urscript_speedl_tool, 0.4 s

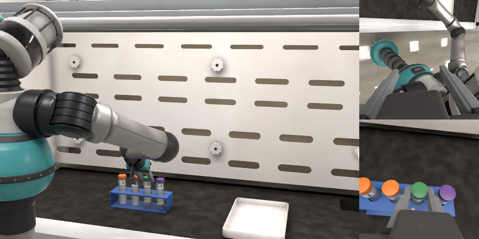R -124 547 1590, 20 71 68, 96 0 -28, 29. L -488 80 1275, 50 85 -15, 83 -52 -19, 80. Camera 661, 0 19 98, 100 0 0

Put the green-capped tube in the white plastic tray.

speedl(in_tool([0.083, -0.001, -0.084, 0.00, 0.00, 0.00]), a=5) # right
rq_move(253) # right
speedl(in_tool([0.000, 0.000, 0.000, 0.00, 0.00, 0.00]), a=5) # left
rq_move(0) # left
